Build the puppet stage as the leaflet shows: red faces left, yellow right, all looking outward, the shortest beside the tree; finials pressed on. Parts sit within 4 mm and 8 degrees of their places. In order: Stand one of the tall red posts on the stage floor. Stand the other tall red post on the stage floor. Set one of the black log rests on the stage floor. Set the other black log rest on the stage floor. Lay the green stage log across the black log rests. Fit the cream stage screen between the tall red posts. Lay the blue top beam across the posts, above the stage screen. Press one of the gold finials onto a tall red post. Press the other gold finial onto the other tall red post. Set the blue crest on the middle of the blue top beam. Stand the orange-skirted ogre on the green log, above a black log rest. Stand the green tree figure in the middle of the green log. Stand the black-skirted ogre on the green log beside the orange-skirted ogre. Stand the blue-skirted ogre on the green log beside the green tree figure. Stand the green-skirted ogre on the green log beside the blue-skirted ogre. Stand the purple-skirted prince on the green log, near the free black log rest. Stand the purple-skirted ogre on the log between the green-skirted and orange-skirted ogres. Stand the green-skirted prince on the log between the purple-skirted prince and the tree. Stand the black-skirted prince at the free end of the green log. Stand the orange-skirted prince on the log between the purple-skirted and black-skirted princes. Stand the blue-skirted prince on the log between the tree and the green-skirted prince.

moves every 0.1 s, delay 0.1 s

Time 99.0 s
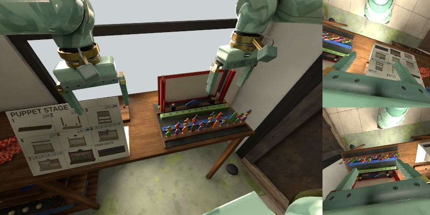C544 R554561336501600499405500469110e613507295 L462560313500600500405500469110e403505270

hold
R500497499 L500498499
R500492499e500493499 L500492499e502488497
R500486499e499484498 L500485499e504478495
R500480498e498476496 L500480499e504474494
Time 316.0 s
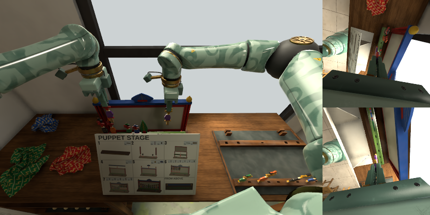C544 R509595346499600500497500600004e577530325 L447582340500600500497500600004e405534282

hold
hold
hold
hold
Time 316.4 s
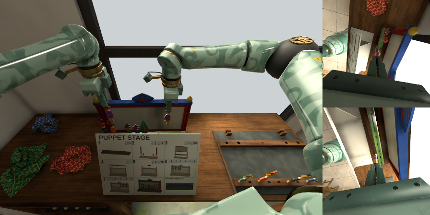C544 R509595346500600500497500600004e578530326 L447582340500600500497500600004e405534282

hold
L500511502
L501523505
L501533507
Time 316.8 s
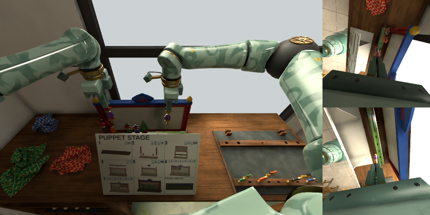C544 R510595346500600500497500600004e578530326 L447587342500600499497501600004e406537283

L501540509
L501544509500501499500
L501543509
L501539508
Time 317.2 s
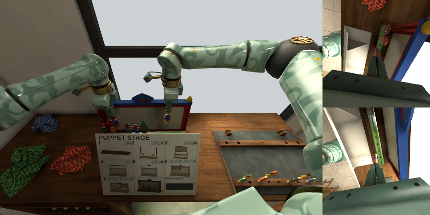C544 R509595346500600500497500600004e578530325 L448603345501600499498501600004e409546284

L501533507
L500524504
L500516501
L500508499
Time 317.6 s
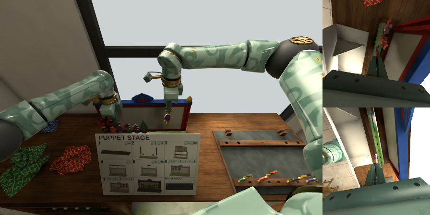C544 R509595346500600500497500600004e578530325 L448617348501600499498501600004e414555284

hold
hold
hold
L500499501
L500500503
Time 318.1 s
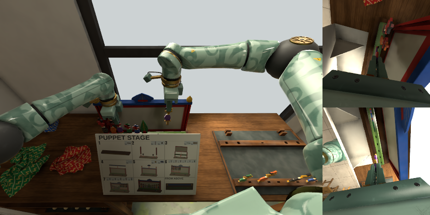C544 R509595346500600500497500600004e578530325 L448618348501600499498501600004e414557284

L500501504
L500501505501501500500
L499502504
L500503501
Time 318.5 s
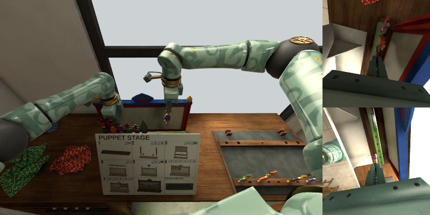C544 R509595346500600500497500600004e578530325 L448619350501600500498500600004e416557285

L500504500
L500505499
L500505499
L500505500
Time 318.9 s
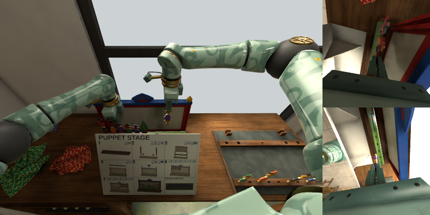C544 R509595346500600500497500600004e578530325 L448621350501600500498500600004e416558285

L500505500
L501504499
L500504499
L500505499
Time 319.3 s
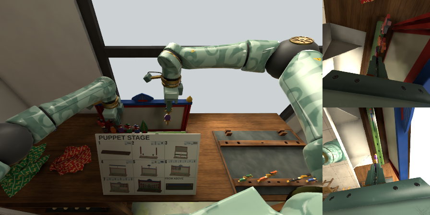C544 R509595346500600500497500600004e578530325 L448623350501600500498500600004e417559285

L500503500
L500501500
hold
hold
L500501500500500500510
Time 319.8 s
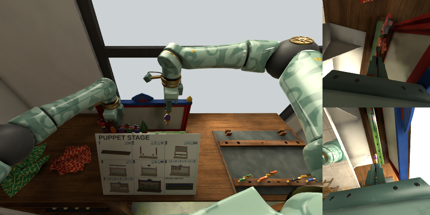C544 R509595346500600500497500600004e578530326 L448624350501600500498500600004e417560285

L500501500500500500507
hold
L500499499
hold
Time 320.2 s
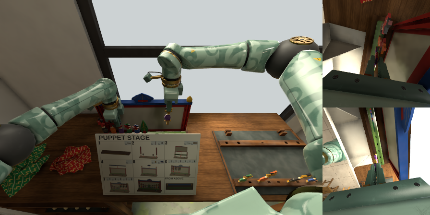C544 R509595346500600500497500600004e578530325 L448625350501600500499500600011e418560285

hold
hold
hold
hold
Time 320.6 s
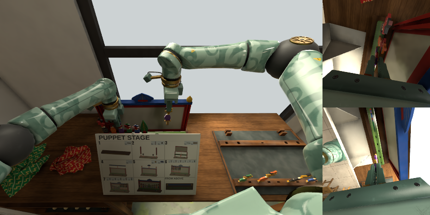C544 R509595346500600500497500600004e578530325 L448624350501600500499500600011e417560285

hold
R501509500 L500486500
R501520502 L501473499500499500500
R501531503500500499500 L505473495500494500500
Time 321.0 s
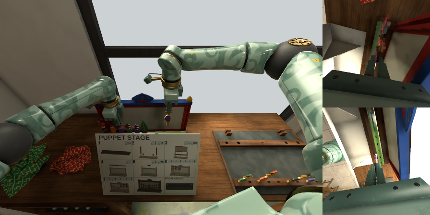C544 R510598346500600500497500600004e578531326 L448620350501600500498500600011e417559285

R502537503500501499500 L509479491500488500500
R502535503500501499500 L510484490500484500500
R502529503 L511488490500483500500
R501521501 L510491491500483500500
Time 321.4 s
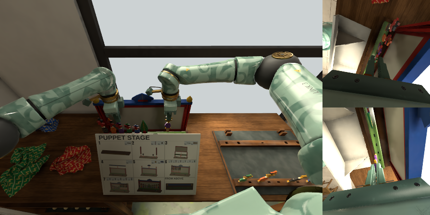C544 R510613348501600499498501600004e576539327 L451612346501600501479499598011e413553285

R500513500 L509491491500483500500
R500506500 L509491491499483500500
L510491491499484500500
R500500499 L510490491500486500500
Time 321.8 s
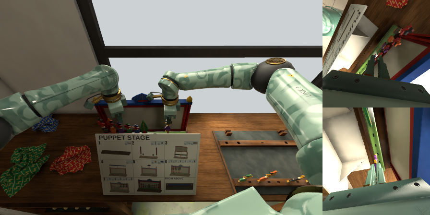C544 R510619348501600499498501600004e575543327 L456608343500600500454500589011e412550285

L509491491500489500500
L505494495500494500500
hold
R500499500 L500500499
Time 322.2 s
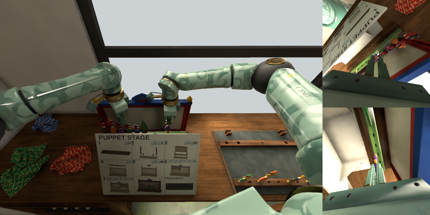C544 R510619348501600500498501600004e575543327 L458605340500600500443499582011e411546285

hold
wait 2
R500500501
R500501503
R500502503
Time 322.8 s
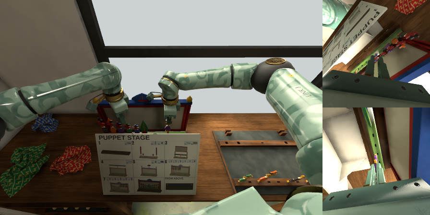C544 R510619349501600499498501600004e575543327 L458605340500600500443500582011e411546285

R500502503
R500503503
R500504501
R500504500
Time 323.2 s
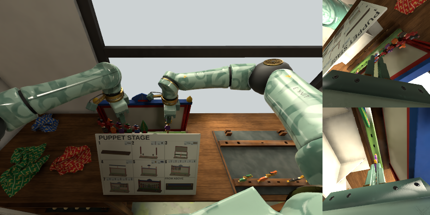C544 R510620350501600499498501600004e575544327 L458605340500600500443500582011e411546285

R500504500
R501505499
R500505499
R500504500
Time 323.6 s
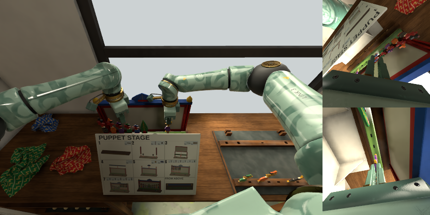C544 R511622350501600499498501600004e574545327 L458605340500600500443500582011e411546285

R500504500
R500505499
R500505499
R500503500
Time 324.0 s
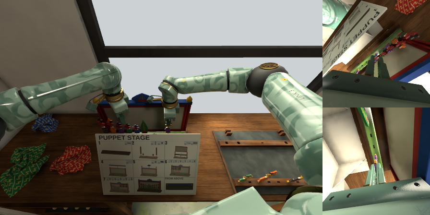C544 R510625350501600499498501600004e574547327 L458605340500600500443500582011e411546285

R500501500
hold
hold
R500500500
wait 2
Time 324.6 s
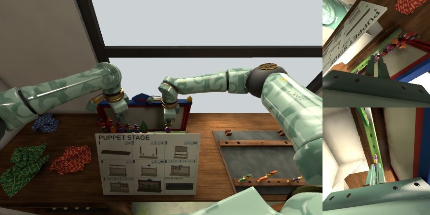C544 R510625350501600499498501600004e574547327 L458605340500600500443500582011e411546285

hold
R500500500500500500510
R500500500500500500507
hold
R500499499
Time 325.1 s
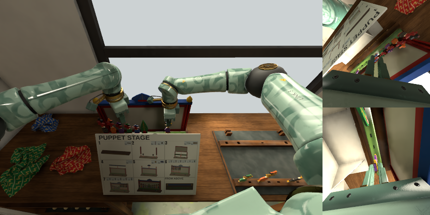C544 R510625350501600499498501600011e574547327 L458605340500600500443500582011e411546285

hold
hold
hold
hold
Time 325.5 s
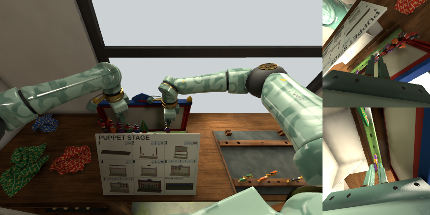C544 R510625350501600499498501600011e574547327 L458605340500600500443500582011e411546285

hold
R500485499 L507495497500500500529
R501470500500499500500 L515491493
R503460502500495500500 L523486489
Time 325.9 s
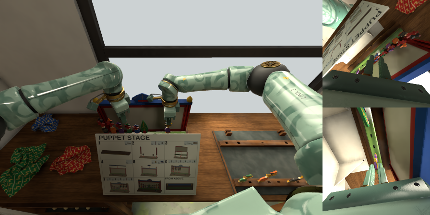C544 R510621350501600499498501600011e574545327 L461604339500600500443500582031e412546285

R504456505500490500500 L527483488
R505461510500486500500 L524485489
R507470513500483500500 L518489492
R507475514500483500500 L509494496
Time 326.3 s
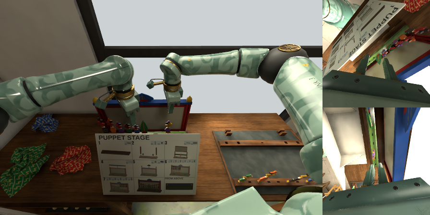C544 R512603354501600500481500598011e576535326 L471597334500600500443500582040e416541287

R507476514500482500500 L503498499
R508476516500482500500 L500500499
R509475517500483500500
R509476516500485500500
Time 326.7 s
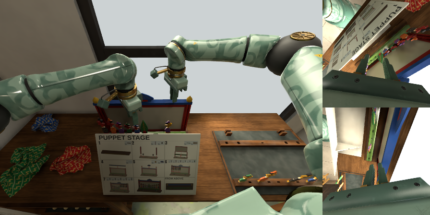C544 R516591362501600500452501588011e577527325 L472597334500600500443500582040e417540287

R508479514500488500500
R505487508500494500500
hold
hold
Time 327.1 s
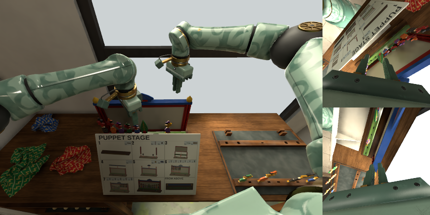C544 R519585366500600499443501582011e577523325 L472597334500600500443500582040e417540287

hold
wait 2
B498497495
B494492487
B491487479
